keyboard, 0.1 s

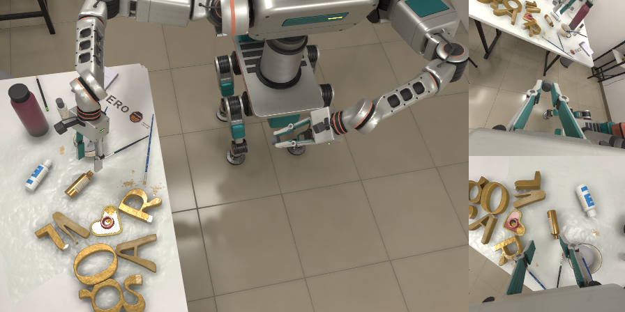R -330 1315 658, -13 94 -31, -81 8 58, 60. L 239 1251 717, -75 66 8, -15 -28 95, 23. Camera 2194, 7 88 46, 100 -8 0

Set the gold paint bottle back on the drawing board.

R> a5 f8 s3 j1 L> d3 r2 w1 k1 l4 x23
